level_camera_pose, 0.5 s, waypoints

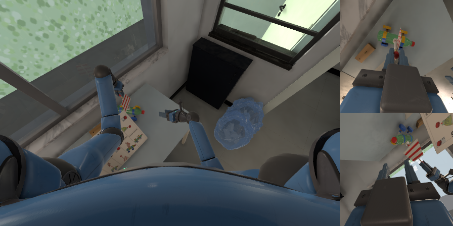R -41 730 396, -73 53 43, -68 -46 -57, 44. L -323 667 503, 2 99 17, 100 0 -9, 16. Base. Camera 941, 0 88 48, 100 0 0
R490683349427553543432454443044 L419667376502599517600500491016 B500500500

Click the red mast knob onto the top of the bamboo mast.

L418667376502599517600500491000
